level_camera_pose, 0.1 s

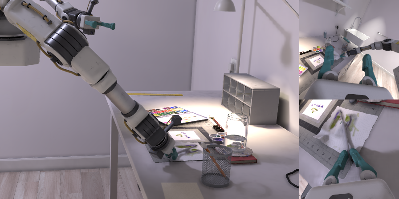R 89 485 1228, 45 67 59, 79 1 -61, 4. L -164 108 1509, 71 7 -70, -70 -9 -71, 72. Camera 505, 1 24 97, 100 -4 0
R522621557545567559579501439004 L459527627571507430430491429072

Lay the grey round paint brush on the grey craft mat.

R522621557545567559579501439000
